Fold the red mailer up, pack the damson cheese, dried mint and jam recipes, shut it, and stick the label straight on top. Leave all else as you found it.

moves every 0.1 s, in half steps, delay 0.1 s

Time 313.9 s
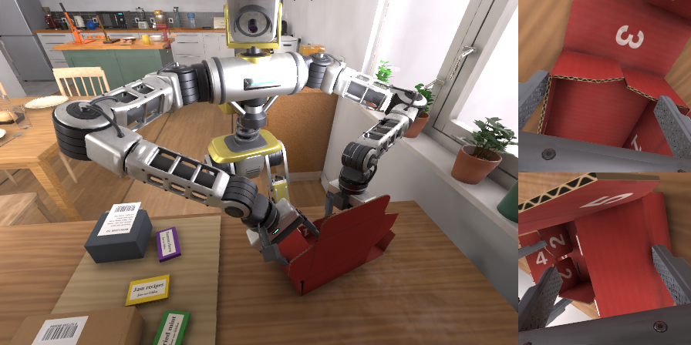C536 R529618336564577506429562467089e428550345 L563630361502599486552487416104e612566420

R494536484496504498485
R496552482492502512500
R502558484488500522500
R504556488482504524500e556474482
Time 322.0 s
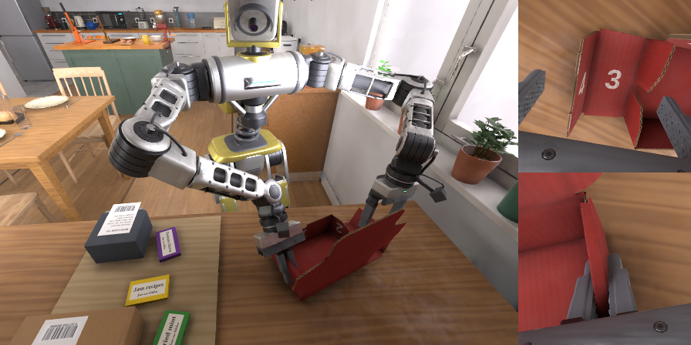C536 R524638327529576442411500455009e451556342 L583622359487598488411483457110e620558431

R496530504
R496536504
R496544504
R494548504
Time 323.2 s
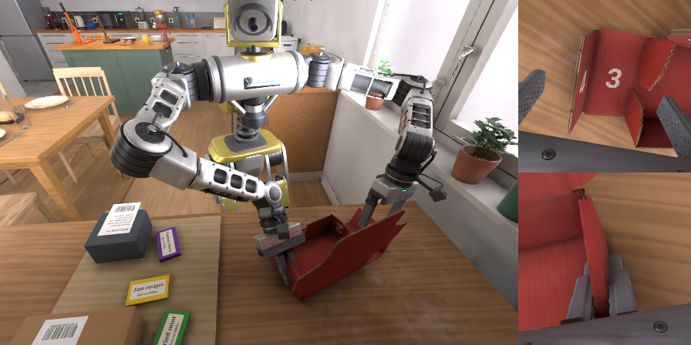C536 R524640327529576442411500455009e451557343 L583622360487598487411483457110e620558431

hold
hold
hold
hold
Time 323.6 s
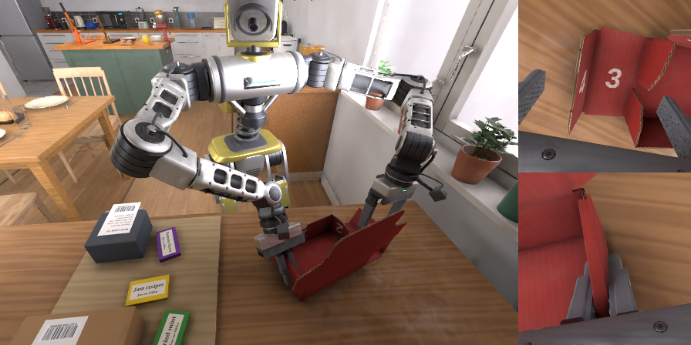C536 R524640327529576442411500455009e451557343 L583622360487598487411483457110e620558431

hold
R494546504
hold
hold
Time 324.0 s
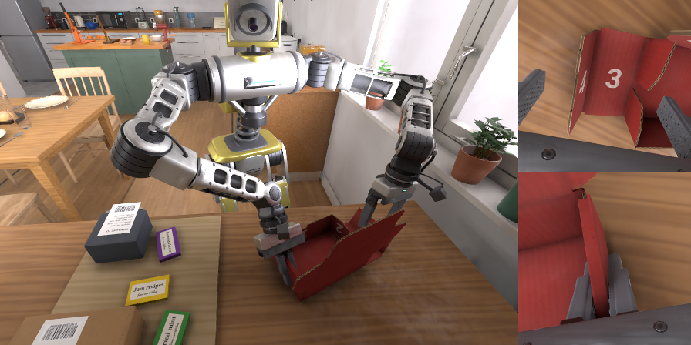C536 R524640327529576442411500455009e451557343 L583622360487598487411483457110e620558431

hold
hold
hold
hold
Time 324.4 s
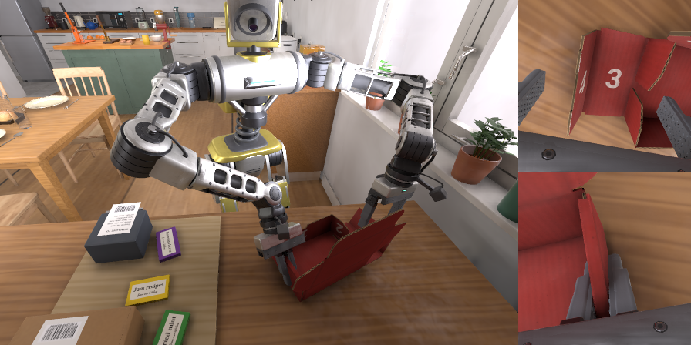C536 R524640327529576442411500455009e451557343 L583622360487598487411483457110e620558431

hold
hold
R494546502
hold
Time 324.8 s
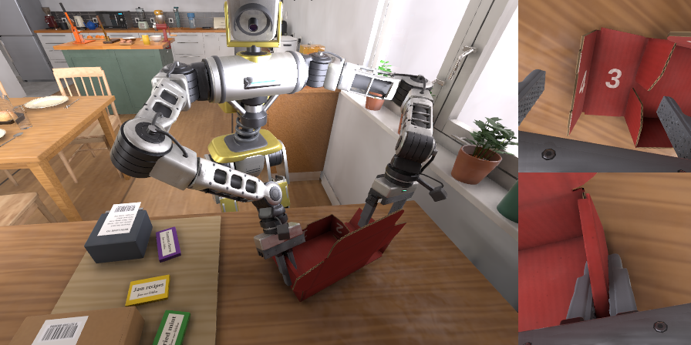C536 R524640327529576442411500455009e451557343 L583622360487598487411483457110e620558431

hold
hold
hold
hold
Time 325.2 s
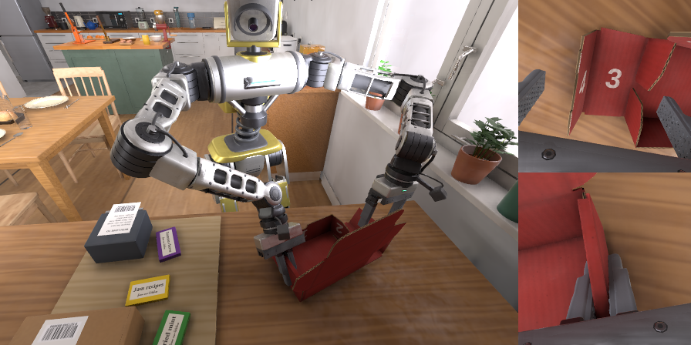C536 R524640327529577443411500455009e451557343 L583622360487598487411483457110e620558431

hold
R494546502
R494546502496498498500
hold
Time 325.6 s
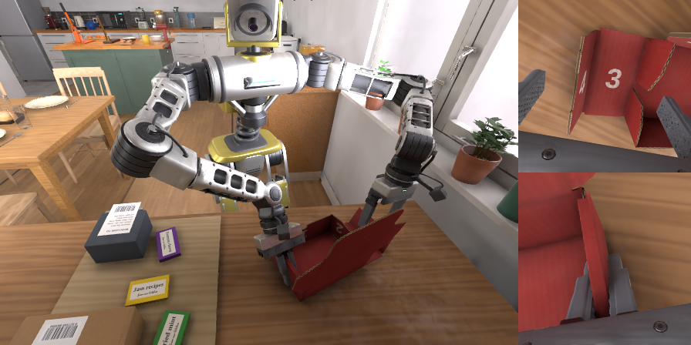C536 R524640327529577443411500455009e451557343 L583622360487598487411483457110e620558431

hold
R494546502
hold
hold
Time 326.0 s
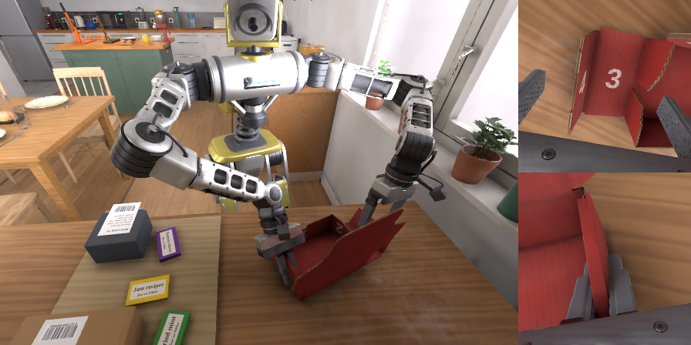C536 R524640327529577443411500455009e452557343 L583622360487598487411483457110e620558431

hold
hold
hold
hold
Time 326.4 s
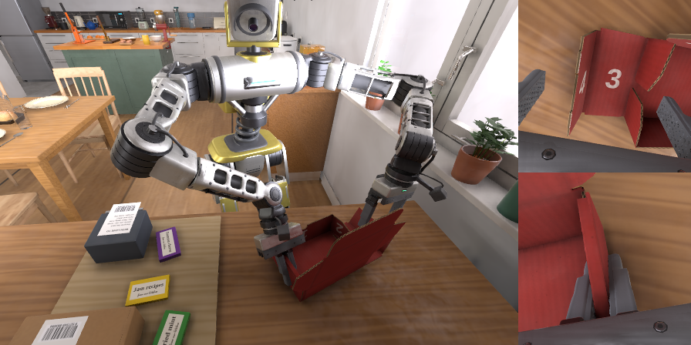C536 R524640328529577443411500455009e452557343 L583622360487598487411483457110e620558431

R494546502
hold
hold
hold
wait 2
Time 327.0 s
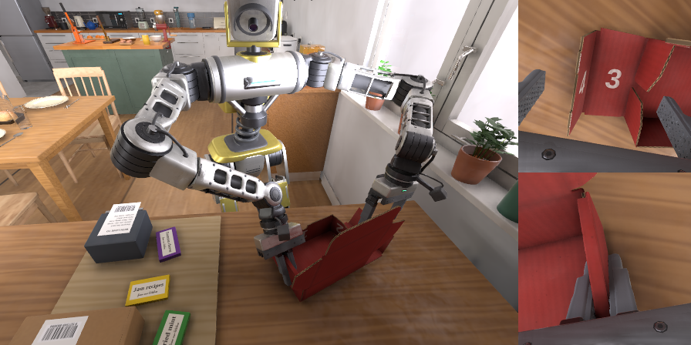C536 R524640328529577443411500455009e452557343 L583622360487598487411483457110e620558431

R494546502
hold
hold
hold
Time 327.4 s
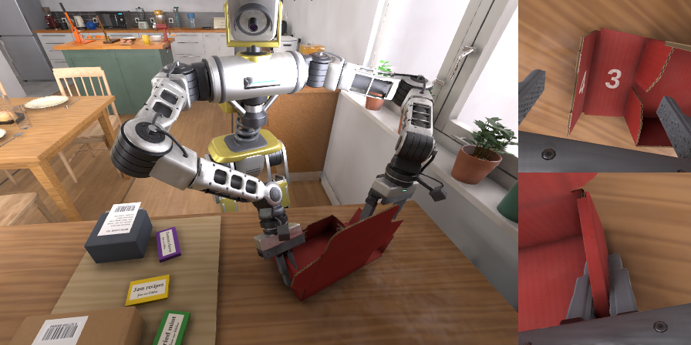C536 R524640328529577443411500455009e452557343 L583622360487598487411483457110e620558431

hold
hold
hold
R496536498494498498510 L494518490498498506500
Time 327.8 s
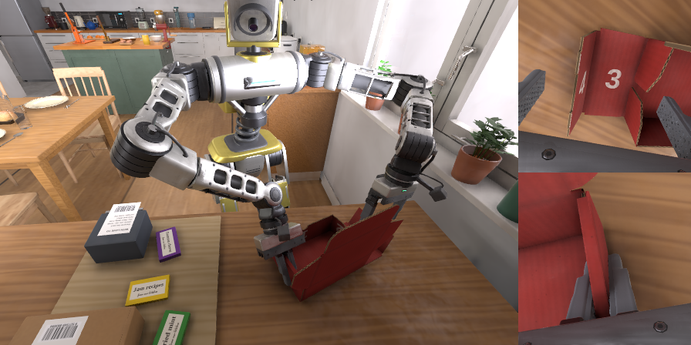C536 R524640328529578444411500455009e451557343 L583622360487598487411483457110e620558431

R496526494494498498504 L486532484496496512500
R496516492 L478538482496496512500
R496508490490500496500e500506500 L474538484496498508500
L474540484500500498500e486512476
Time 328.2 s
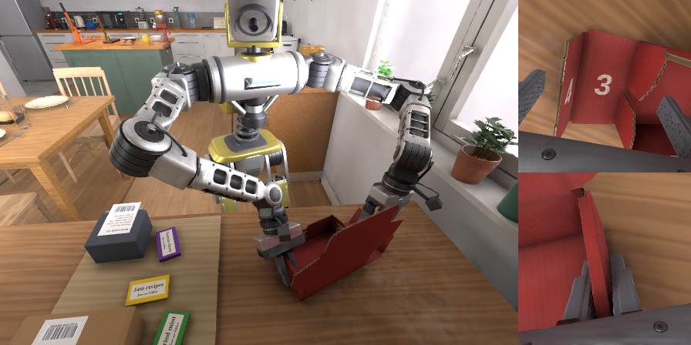C536 R524640328529578445411500454013e451556342 L580628357480597484414475455110e619561431

L476542486508500488500e476506458
L480546488512500480500e468508448
L486554492514500478500e464514448
R498514494 L492548494512500484500
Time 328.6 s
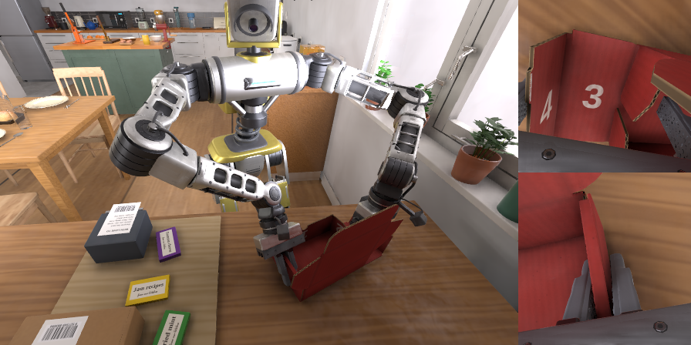C536 R524640327530577443411500454013e452555342 L575637354490599490412487454110e614564423

L490538494510500492500
L490522494506500496500
L488508494
L486506492
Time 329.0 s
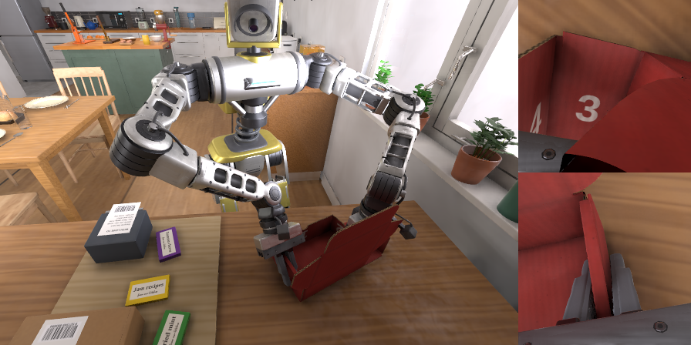C536 R524640327530577443411500454013e452555342 L573643353497600497411496454110e608567416

L486504492
L486502492
L486496492
L488490494496502506500
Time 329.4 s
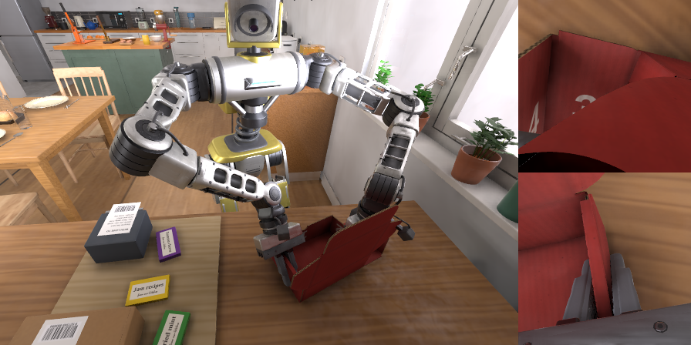C536 R524640327530577443411500454013e452555342 L572643353498600497411497454110e607567414

L488480494
L488472494492500510500
L486464492486498514500
L480456492480498518500
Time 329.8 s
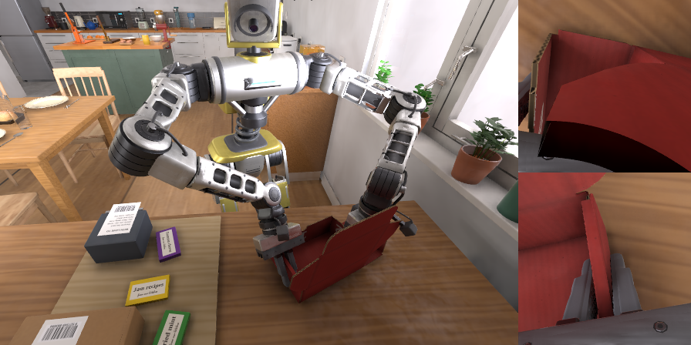C536 R524640327529577443411500454013e451555342 L572639352495600493411492454110e609566415

L476454490478498522500
L476462490480500522500
L476472490484500520500
L480476490484498518500
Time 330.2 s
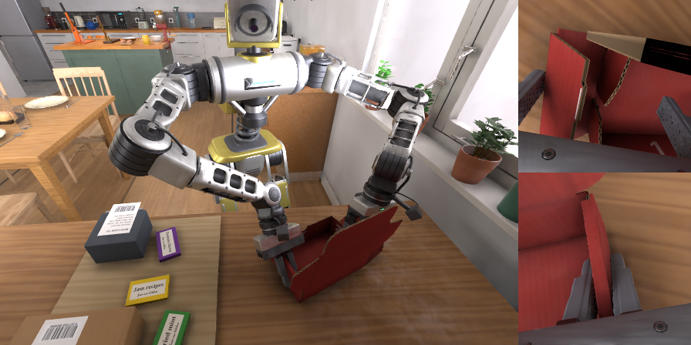C536 R524640327530577443411500454013e451555342 L569630351483596480414476456110e614564422

L484474490482496518500e516496526
L482470490480496522500
L478468488478496528500
L478472488476496532500
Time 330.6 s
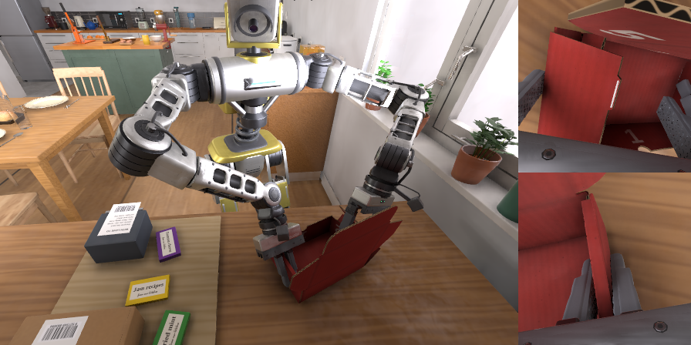C536 R524640327530577443411500454013e451555342 L565624349470590467420458458110e617564428

L482476490476496530480
L490486494478496526500
L498500498482494522460
L510518504490494510468
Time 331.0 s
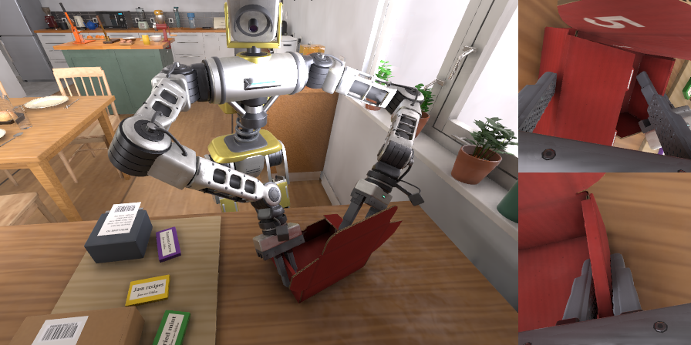C536 R524640327530577443411500454013e451555342 L562620348455575451432436465076e620567436

L514532506498496498476
L512542500506500486500
L508546492510500478500
L508550492510496470500
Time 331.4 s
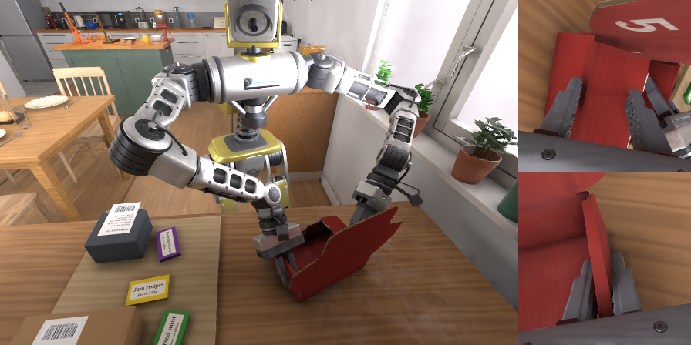C536 R524640327529576443411500454013e452555342 L565624349459576449430438464045e620569440

L500530492502492468500
L498512498498490466500e490494472
L500512500498490466493
L502510500496492466500
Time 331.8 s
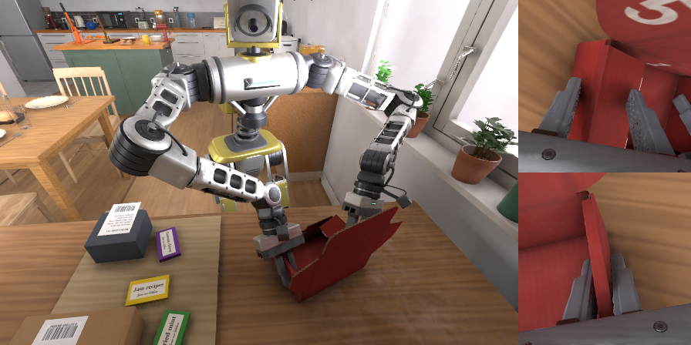C536 R524640327529577443411500454013e452555342 L565630348481584449420457459045e618569433

L502510500494492466493
L502512502492492466500
L502512502490494468492
L506514502492496468500
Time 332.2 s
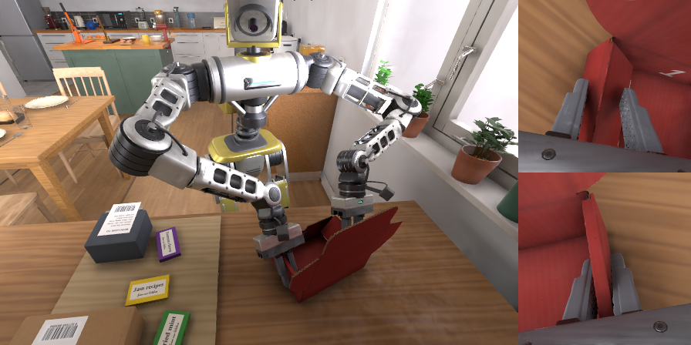C536 R524640327529577443411500454013e452555342 L566632348507583444414477455025e615571427

L504516500494498468493
L508516500496498472500
L508522500500500478493
L510528500504500484500
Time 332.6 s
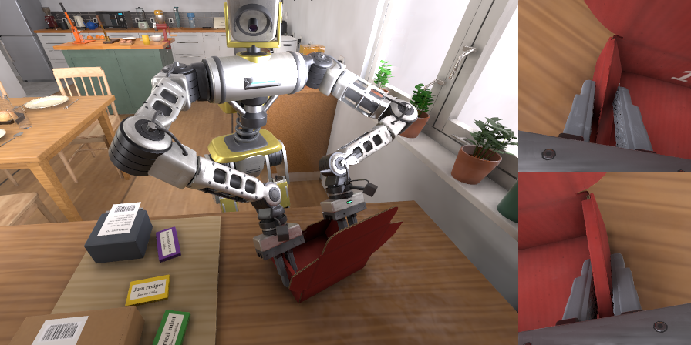C536 R524640327529577443411500454013e452555342 L567633349525576440411493454018e610575423

L510534500506500490500e490504488
hold
hold
hold
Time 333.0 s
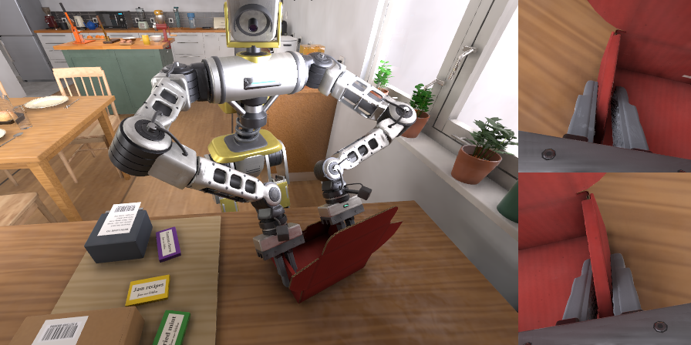C536 R524640327529577443411500454013e452555342 L567636349530575441411500455015e608575420

L506514500
hold
hold
hold
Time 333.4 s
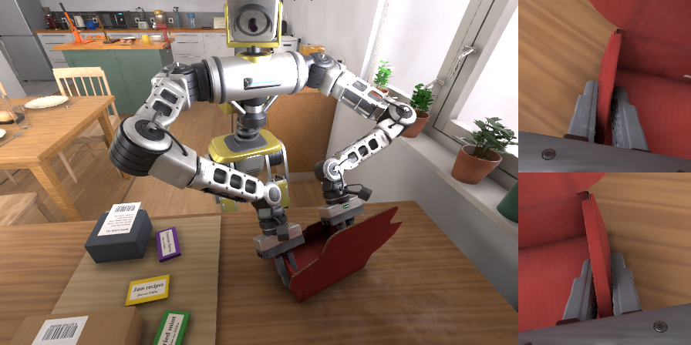C536 R524640327529577443411500454013e452555342 L567636348530575441411499455015e608575420

hold
L504512500502498500496
L502514498
L500518496504500500506
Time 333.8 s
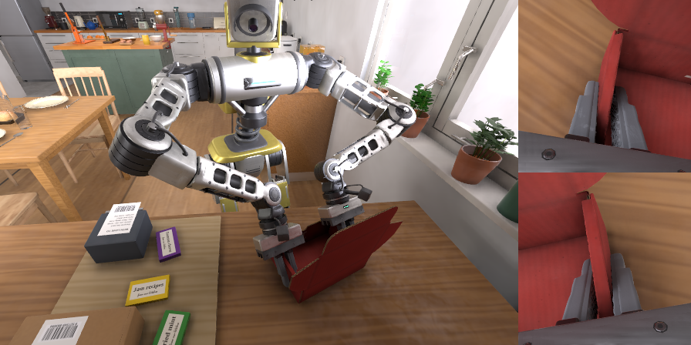C536 R524640327529577443411500454013e452555342 L567636348530575441411499454013e608576420

L500522496
L500528498502500500506
L500532500
L500536500504500500506
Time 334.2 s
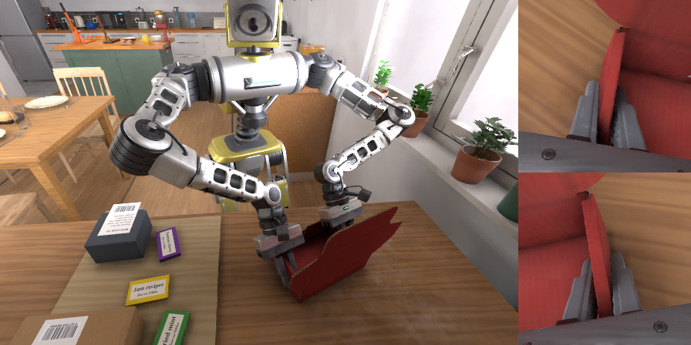C536 R524640327529577443411500454013e452555342 L568638348531574440411500454012e608576420

L500538502
L498542502502500500506
L500546502
L498548502500502500506
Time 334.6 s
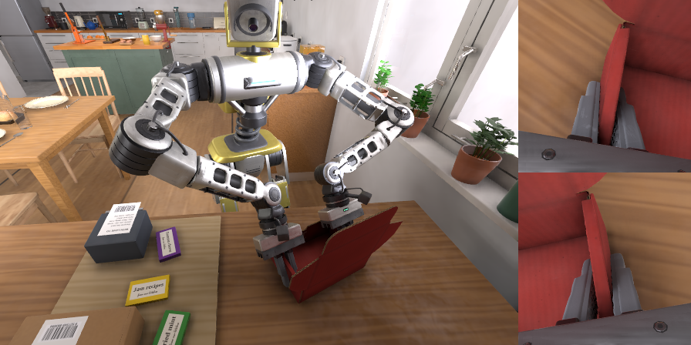C536 R524640327529577443411500454013e452555342 L568639349530576442411500453011e608577420

L500548500
L500546500498502496506
hold
hold
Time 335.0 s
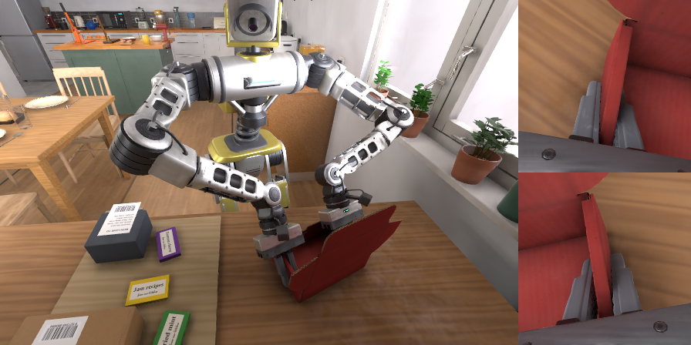C536 R524640327529576443411500454013e452555342 L568640349529577443411500454010e608577420

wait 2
R496514496498500498497 L498530496
R492512492 L496516494
R492504492496500498497 L496504494
R494496494 L496496494
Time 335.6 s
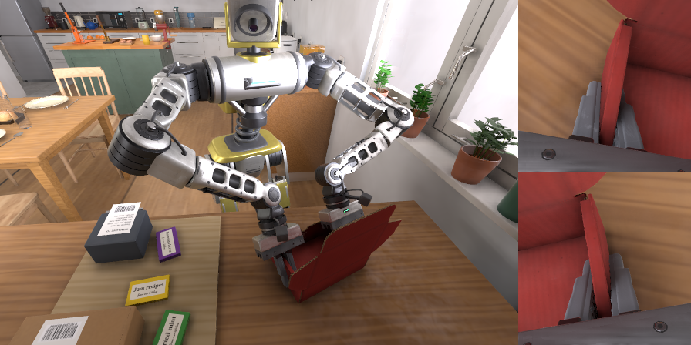C536 R523640327529577443411501455011e451555342 L568640349529577444411500454010e608577420

R492496496496498498497 L492494496e498496494
R486498502498500500500 L488498500496502498500
R474498508498502500500 L476500500498504500500
R462500510500504500500 L466500502498504500500
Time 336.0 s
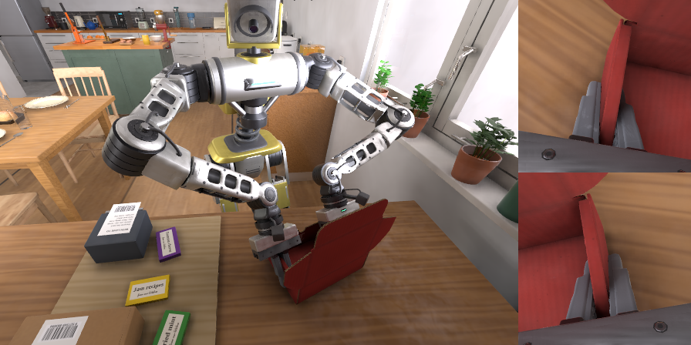C536 R521639326529576442411500455009e449555342 L566639348529576442411500455010e607577419

R452502512500504500500 L458502502500504500500
R450502512500504500500 L454502502500506498500
R452502514502504500500 L458502502
R458502512502504502500e460508508 L462502502498504500500e480504482
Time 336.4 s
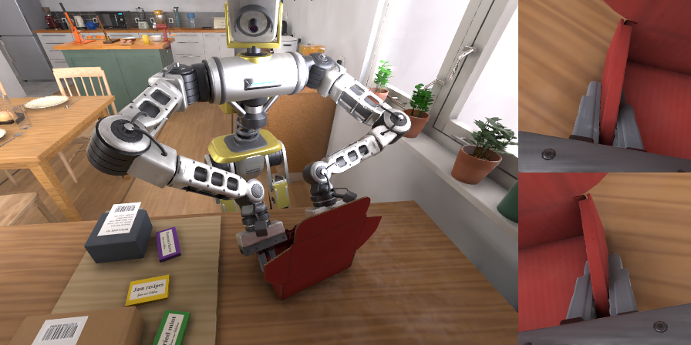C536 R512639328528575440409500458009e441555343 L557639349527576441409500458010e603579416

R470502508e466514508 L474502502498504500500
R480502506500502500500e474510506 L482500500
R490502504e486508504
L498502500
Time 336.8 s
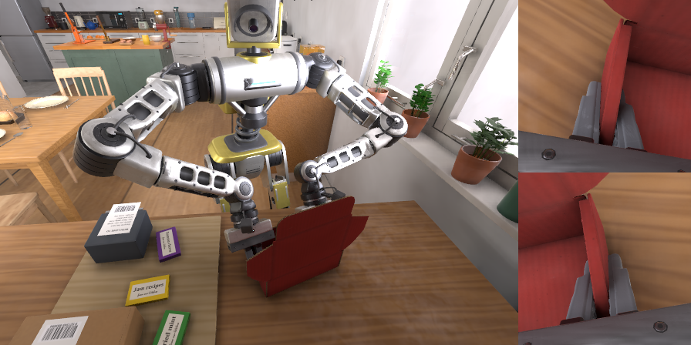C536 R505639330526575439408500461009e434557344 L551639349526576440408500461010e600580413

hold
R500502500
R500502500502500500511 L500502498498500500511
R498504500 L500504496
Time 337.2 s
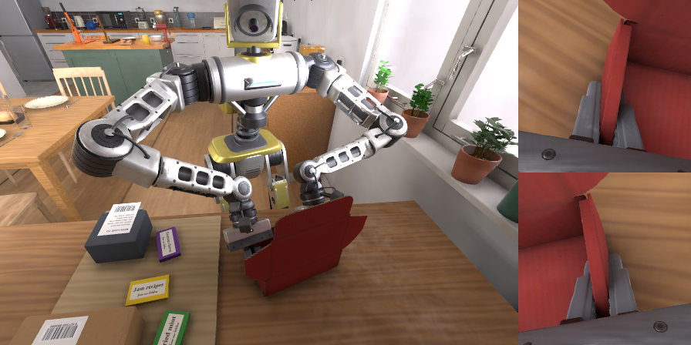C536 R504639330526575439408500461009e433557344 L550639349525576440408500461012e599580413

R498500500502500502515 L498502496500500500505
R496476504506500502500 L496480502504500502500
R494446508512500504506 L496452508510500504504
R488424514520502504500 L496430518516500510500
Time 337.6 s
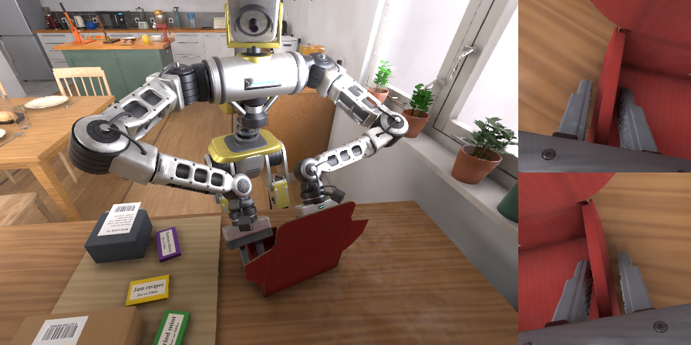C536 R504635331525578442408500461032e432555344 L550636349524578442408499461030e600579412

R482420518528506502519 L498422524520502518507
R470438512526516502500 L512426532522502522500e542452522
R458464504520526504520 L526436538524504524508e550452538
R452482498516534504500 L536444540524504526500
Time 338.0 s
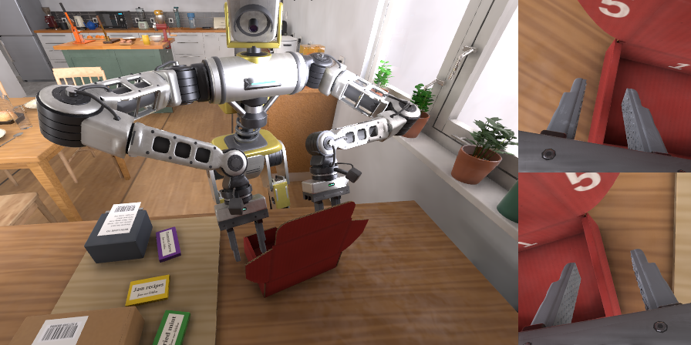C536 R498621334519587455405505469065e424543347 L551620355512588454408493462045e606571415

R452488496512536504517 L544450542522504526507
R450492496512536506500 L546452544520504526500
R450492498512536504513 L546450544522504526508
R452492504512536502500 L544450544522506526500
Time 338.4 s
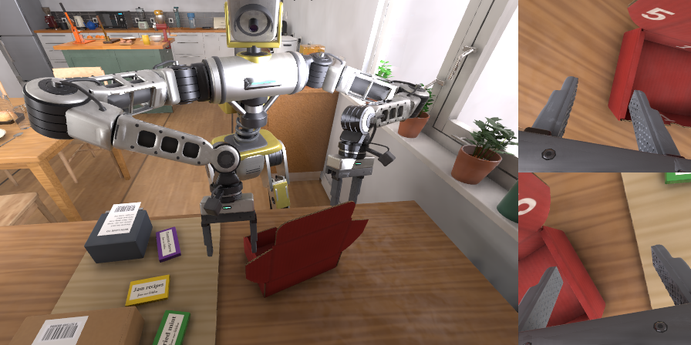C536 R488618333505592461400503495100e419541349 L560609365493595468409481463060e617563428

R454494508512534502507e480492512 L542454540520506524500
R456494512510534502500 L526472526512502514500
R456494516510536500500 L508490508
R456496522512536498500 L498500502502500500500
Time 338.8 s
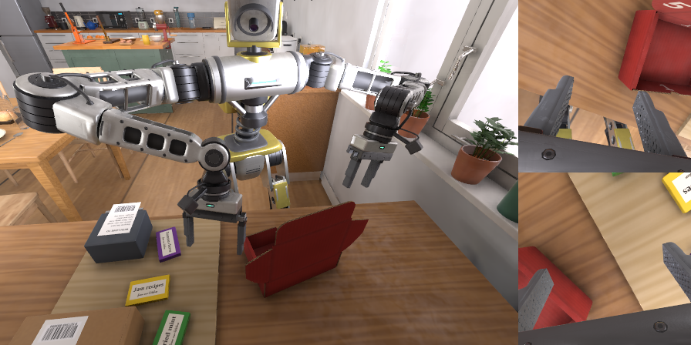C536 R478616335495595469402502522108e413539352 L567600372479595479411472463060e622559439

R458498528512534496500
R462498530512534496500
R462498530510536496500
R462498532510536494500
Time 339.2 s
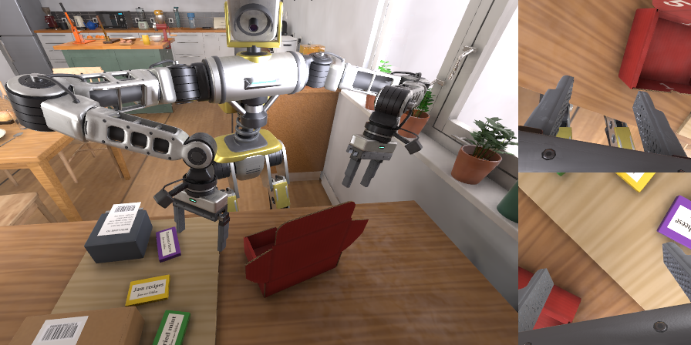C536 R469616341491598480412501547108e406541357 L567600372479596480411472463060e622559439

R460500532510534494500
R460500532510534492500
R460500532510534492500
R462500532508534492500
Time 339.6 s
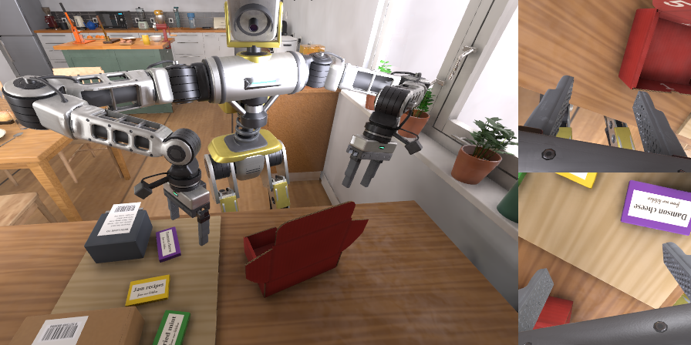C536 R460615348492599490427501569108e397544364 L567601372479596480411473463060e622559439

R462500532508536492500
R460500532508536492500
R462504530508534492500
R468524526506528492500
